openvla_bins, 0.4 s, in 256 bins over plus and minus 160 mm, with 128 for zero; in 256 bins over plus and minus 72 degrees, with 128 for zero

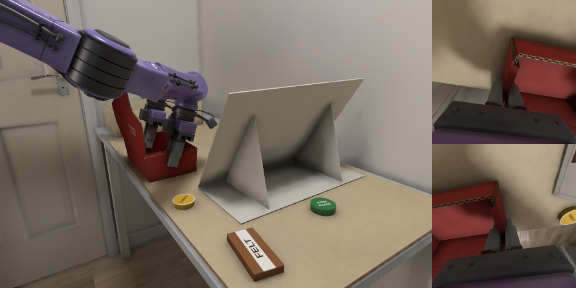R -125 49 801, -27 95 14, 51 27 -82, 12. L -237 -2 983, -25 96 15, 51 26 -82, 13. Base. Camera 1112, -2 -95 -31

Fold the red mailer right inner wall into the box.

122 135 127 118 125 139 83 122 128 125 122 124 141 80 128 128 128
